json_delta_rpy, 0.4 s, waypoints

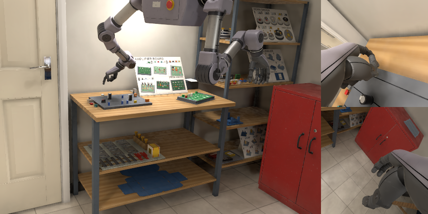R 313 -287 283, -21 -5 -98, 98 0 -21, 60, tips 15 9 125, 24 84 126, 5 84 125, -14 85 122, -36 84 110. L 147 677 99, 0 0 -100, 57 -82 0, 0, tips 33 -78 94, 26 -111 121, 5 -40 64, -11 -38 58, -27 -36 54. Base. Camera -1149 -1060 564, 69 67 -27, 71 -70 6

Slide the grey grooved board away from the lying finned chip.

{"right": {"position": {"x": 0.5, "y": 0.4, "z": 0.2}, "rotation": {"roll": 0.0, "pitch": -0.1, "yaw": 0.0}, "thumb": {"thumb_x": 0.0, "thumb_y": 0.4, "thumb_z": -0.1}, "index": {"index_x": 0.1, "index_y": 0.2, "index_z": 0.0}, "middle": {"middle_x": 0.0, "middle_y": -0.6, "middle_z": 0.0}, "ring": {"ring_x": -0.5, "ring_y": 0.7, "ring_z": 0.0}, "little": {"little_x": 0.1, "little_y": -0.1, "little_z": 0.1}}, "left": {"position": {"x": 0.4, "y": -1.4, "z": -38.7}, "rotation": {"roll": -0.1, "pitch": -0.1, "yaw": 0.0}, "thumb": {"thumb_x": 0.2, "thumb_y": -0.4, "thumb_z": -0.1}, "index": {"index_x": -0.5, "index_y": 0.1, "index_z": 0.0}, "middle": {"middle_x": 0.0, "middle_y": 0.4, "middle_z": 0.5}, "ring": {"ring_x": -0.1, "ring_y": 0.5, "ring_z": 0.9}, "little": {"little_x": 0.3, "little_y": -0.1, "little_z": -0.1}}, "base": {"forward": 0.1, "left": -0.1, "turn_left": 0.0}}
